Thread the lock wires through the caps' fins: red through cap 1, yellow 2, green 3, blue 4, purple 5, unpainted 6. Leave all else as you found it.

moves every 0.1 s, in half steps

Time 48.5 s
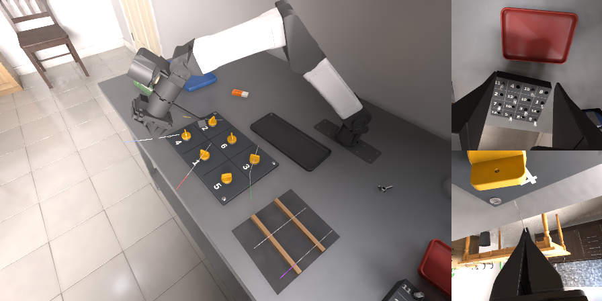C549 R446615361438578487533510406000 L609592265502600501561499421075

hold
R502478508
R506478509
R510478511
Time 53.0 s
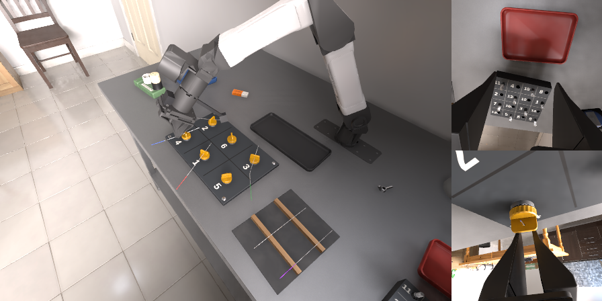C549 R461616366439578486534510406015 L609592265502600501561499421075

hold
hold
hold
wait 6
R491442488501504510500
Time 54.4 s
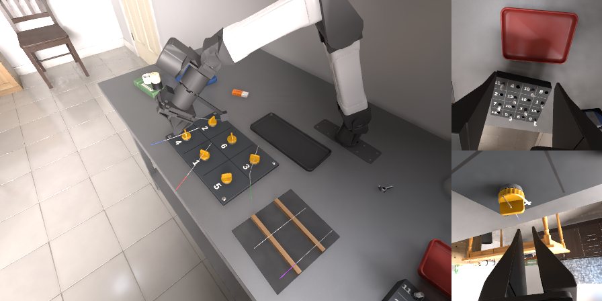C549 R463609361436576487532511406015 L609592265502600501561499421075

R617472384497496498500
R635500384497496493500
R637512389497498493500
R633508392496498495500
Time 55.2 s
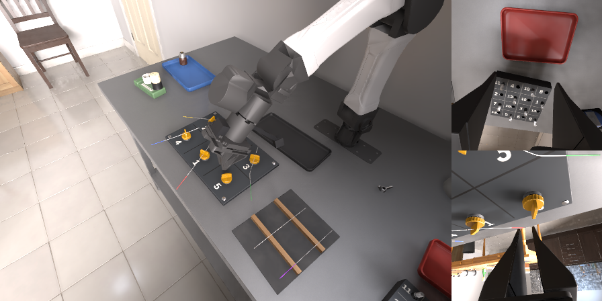C549 R499610329444580479543506410015 L609592265502600501561499421075

R627502398497500501500
R630504400498502499500
R629500401498502499500
R623490397496502500500
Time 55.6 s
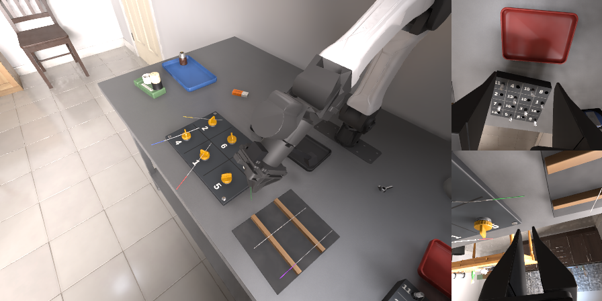C549 R517611312446580475548505412015 L609592265502600501561499421075

R614482392493502503500
R607488388492500502500
R604498386493496503500
R597508386493492503500
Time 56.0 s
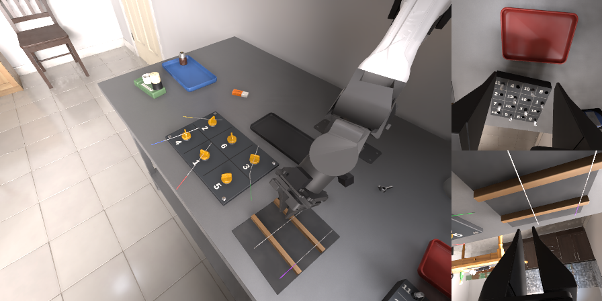C549 R530610298447579470552503415015 L609592265502600501561499421075

R590518393493490503500
R577538421500490500500
R564548450504492498500
R540540473506496499500
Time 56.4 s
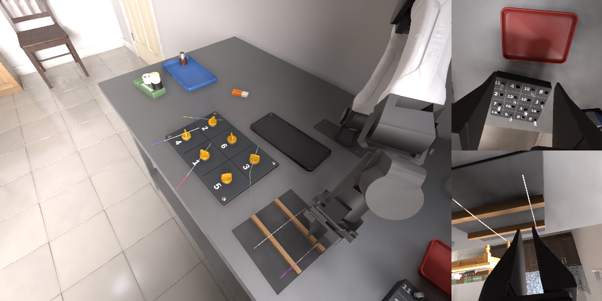C549 R544614287451580466559502419015 L609592265502600501561499421075

hold
hold
R500516500502504501500
R498514499
R490522489497500501500
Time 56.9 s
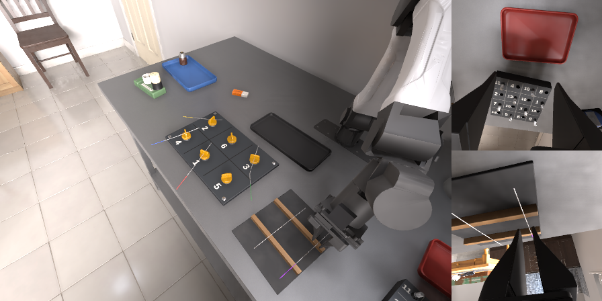C549 R546616285451581467559503420015 L609592265502600501561499421075

R480532483496498500500
R479542485
R485546491499498497500
R490544501502498497500
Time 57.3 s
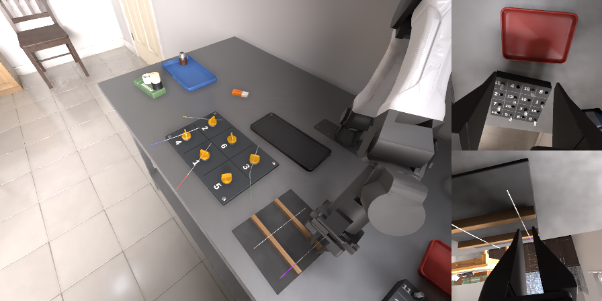C549 R544619283451580466559502419015 L609592265502600501561499421075

R497538505
hold
hold
hold
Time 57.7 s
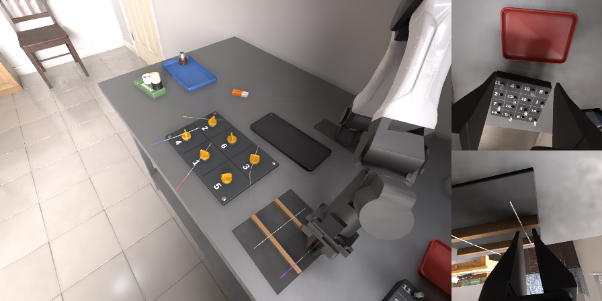C549 R544621283452581466559502420015 L609592265502600501561499421075

hold
R500518504504498498485
R500518507
hold
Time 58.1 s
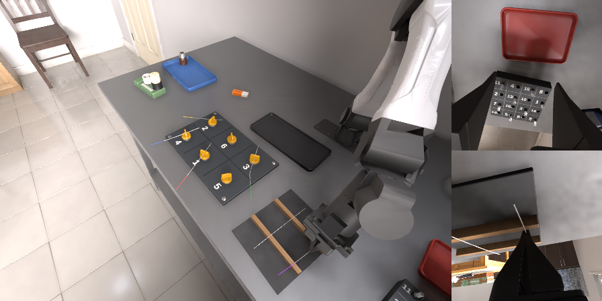C549 R544621283452580466560502420000 L609592265502600501561499421075

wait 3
R503482499504484498500
R504450493504470498500
R493426484500454500500
R480410476496444502500
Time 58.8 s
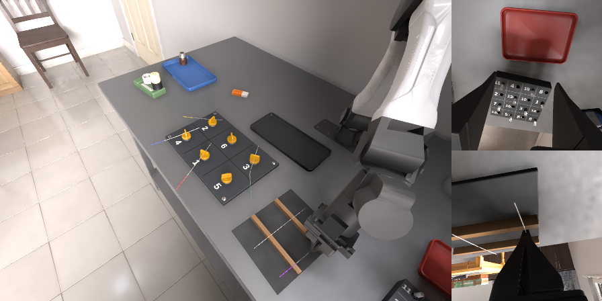C549 R544620283455582465565503424000 L609592265502600501561499421075

R459414475492438505500
R442434480491436506500
R434464497497434505500
R435490514501432503500
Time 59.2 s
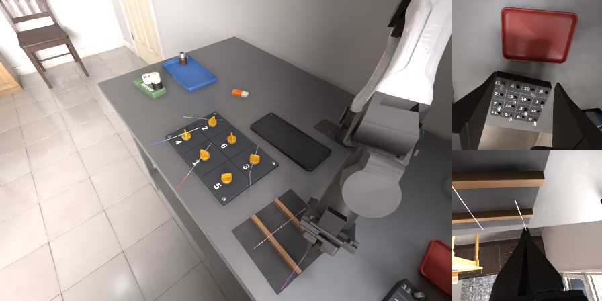C549 R537611281462579453579502439000 L609592265502600501561499421075

R442502525504430500500
R451512531507428497500
R459518536509426494500
R465518537507424493500
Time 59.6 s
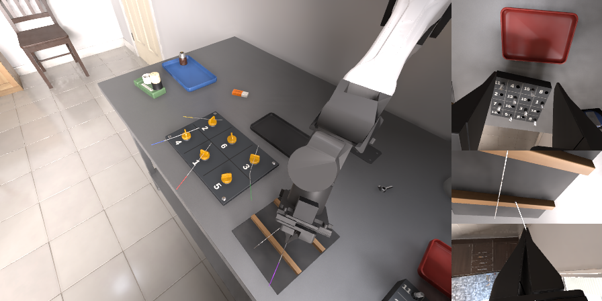C549 R528611285473580446591504460000 L609592265502600501561499421075

R470514538505424491500
R470510538503424492500
R470506540503424492500
R469506542501424491500
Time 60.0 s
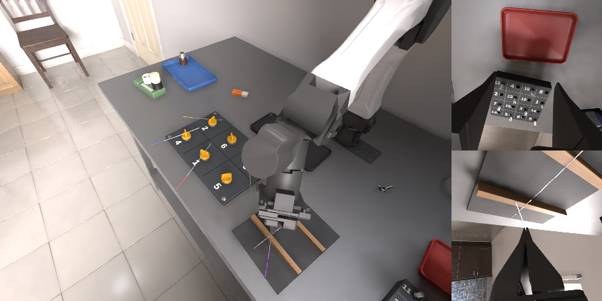C549 R522612290490581443599503486000 L609592265502600501561499421075

R465504544499426490500
R455502545498432492500
R433500536496442500500
R409498526490452508500
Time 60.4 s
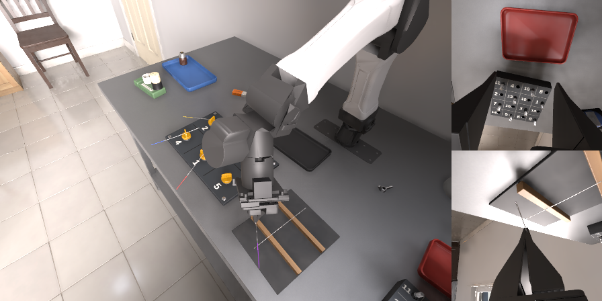C549 R515612295503582442600502509000 L609592265502600501561499421075

R405512516488464511500
R413528515488474511500
R448536524493484507500
R485536535497490501500
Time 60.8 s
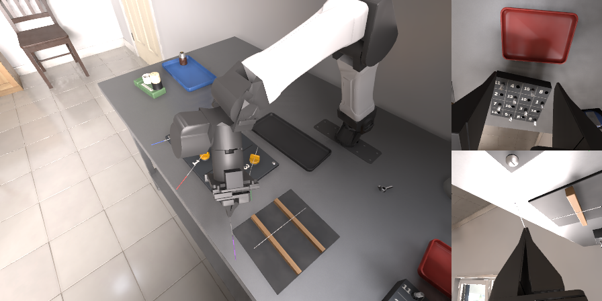C549 R500613299507580440597509523000 L609592265502600501561499421075

R506526539499494497500
R517518541502496497500
R519512538
R513500529
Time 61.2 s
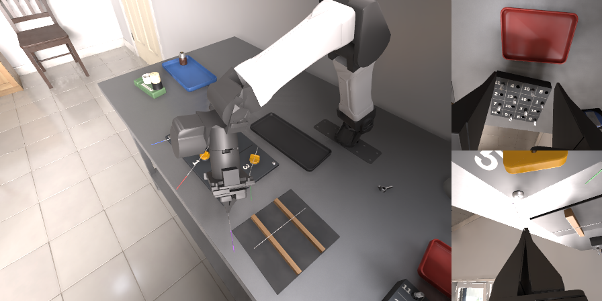C549 R500617303509580441597507524000 L609592265502600501561499421075

R508490521
R507484516
hold
hold
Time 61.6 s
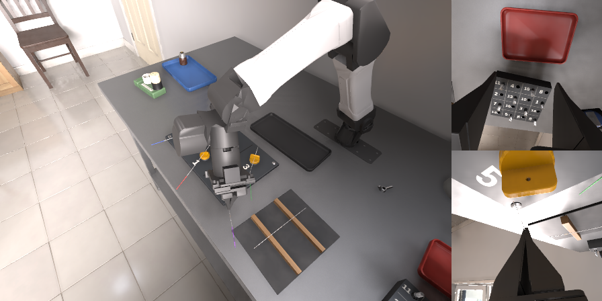C549 R501618306509581442597507525000 L609592265502600501561499421075

R505486508497500501500
R506486506
hold
R507486507
R510486511
R514484516
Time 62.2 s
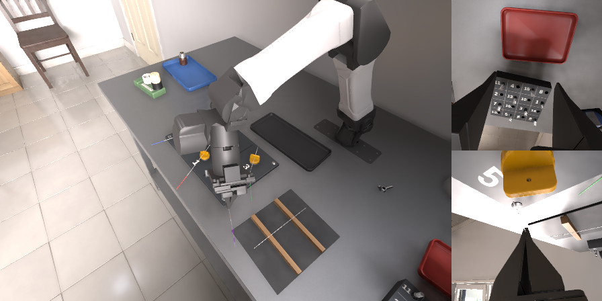C549 R501618306509581442597507525000 L609592265502600501561499421075

R516484519
R514482518
R512482515
hold
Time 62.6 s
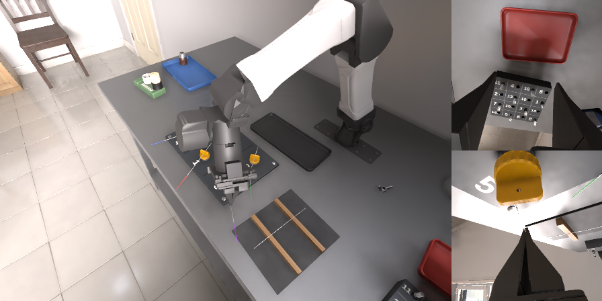C549 R502618308509581442597507524000 L609592265502600501561499421075

hold
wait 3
R510486506
R511486509
hold
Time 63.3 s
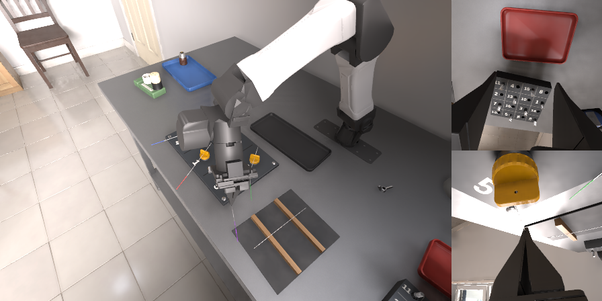C549 R503618309509581442597506524000 L609592265502600501561499421075

R510484511
hold
hold
hold
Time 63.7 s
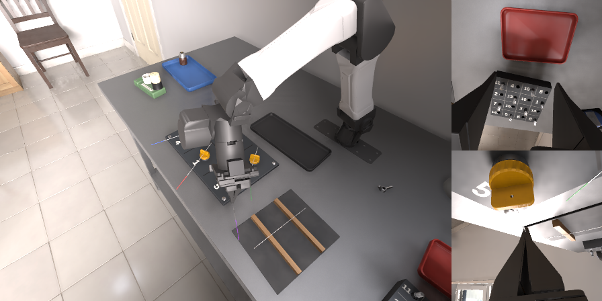C549 R503618309509581442597506524000 L609592265502600501561499421075

hold
R508484510
R509482515
R509482520
R507482523
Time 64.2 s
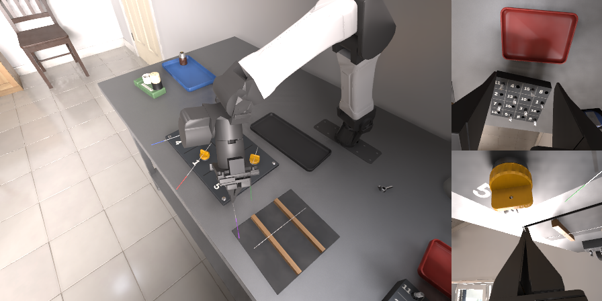C549 R503617310509581442597507524000 L609592265502600501561499421075

R506484520
R508486514
hold
hold
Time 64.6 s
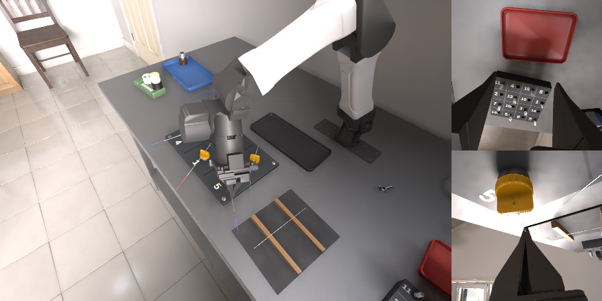C549 R503617312509581442597507524000 L609592265502600501561499421075

hold
R514502516498496496500
R518516528500494493500
R515520540501494491500
R511520547
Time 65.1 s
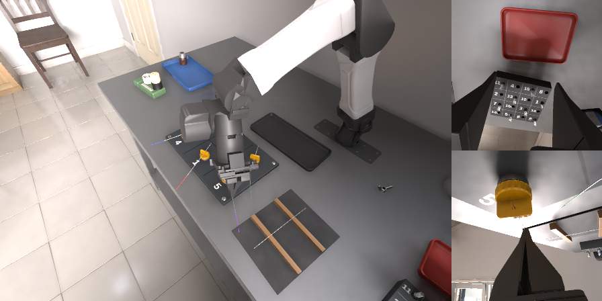C549 R503618314510581442597507525000 L609592265502600501561499421075

R505518548501498491500
R506516544
R507516535500500493500
R508516526
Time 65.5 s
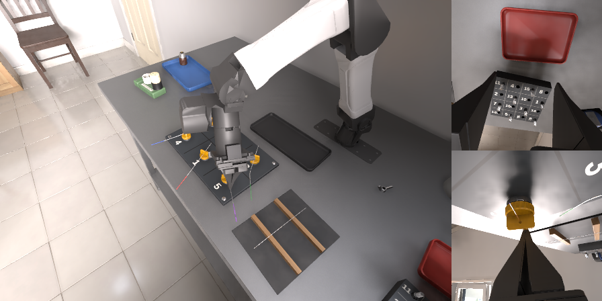C549 R502618320509581442597507525000 L609592265502600501561499421075

hold
R513516510499500490515
hold
hold
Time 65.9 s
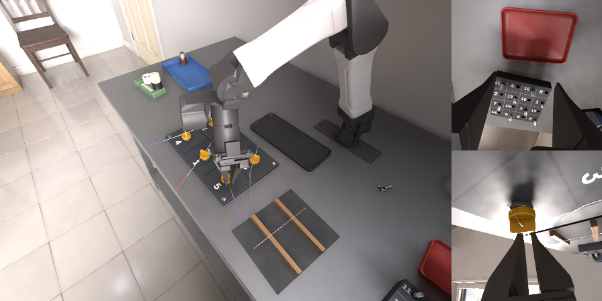C549 R501618322509581442597507525015 L609592265502600501561499421075

hold
R511514502500500493500
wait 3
R490484494500514500500
R475458487500528507500
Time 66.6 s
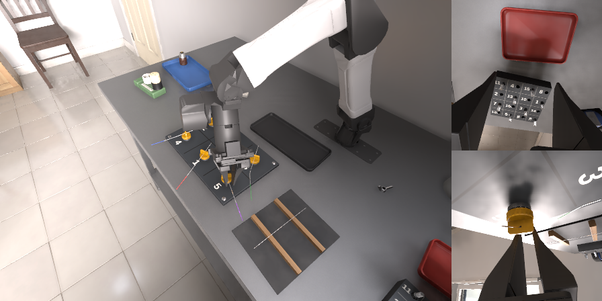C549 R502618322510581442597506525015 L609592265502600501561499421075

R470442477500542512500
R469430467498554518500
R485428460497560520500
R511440455495566516500
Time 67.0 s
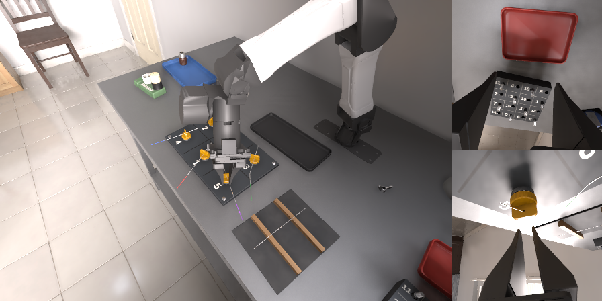C549 R500613319498581442599509510015 L609592265502600501561499421075

R531464461493570507500
R543484465493572500500
R546492472492574497500
R545492474491576499500
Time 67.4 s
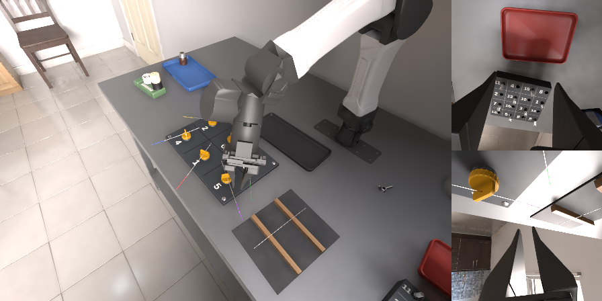C549 R507610314484581443599509485015 L609592265502600501561499421075

R544490475492576502500
R544488475492578502500
R543488477492578502500
R540490478492578502500
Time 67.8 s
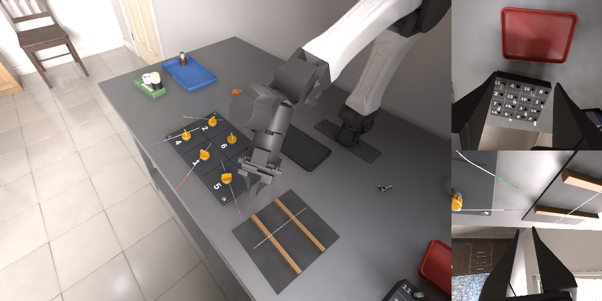C549 R516610310471581448591507459015 L609592265502600501561499421075

R540492478491578504500
R543494477489578503500
R546498475488574504500
R548504471488570504500
